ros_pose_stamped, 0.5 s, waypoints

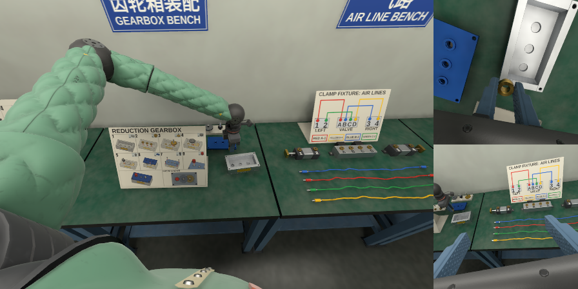R 420 -582 1372, 77 40 -50, 46 -89 1, 110. L 714 110 932, 0 0 -100, -91 -42 0, 23. Base. Head 16 47. Camera 137 18 1584, 65 19 -74, 28 -96 0
right_pose: {position: {x: 0.4203, y: -0.5824, z: 1.3720}, orientation: {x: -0.840, y: -0.207, z: -0.487, w: 0.115}}
right_gripper: {position: 0.1100}
left_pose: {position: {x: 0.7136, y: 0.1103, z: 0.9319}, orientation: {x: -0.843, y: 0.538, z: 0.001, w: 0.001}}
left_gripper: {position: 0.0226}
base: {forward: 0.0000, left: 0.0000, turn_left: 0.000}
head: {pan: 0.279, tilt: 0.820}

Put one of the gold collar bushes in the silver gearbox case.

right_pose: {position: {x: 0.4204, y: -0.5830, z: 1.3722}, orientation: {x: -0.840, y: -0.207, z: -0.488, w: 0.115}}
left_pose: {position: {x: 0.6736, y: 0.0856, z: 0.8982}, orientation: {x: -0.843, y: 0.538, z: 0.002, w: 0.000}}
left_gripper: {position: 0.0003}
head: {pan: 0.278, tilt: 0.820}
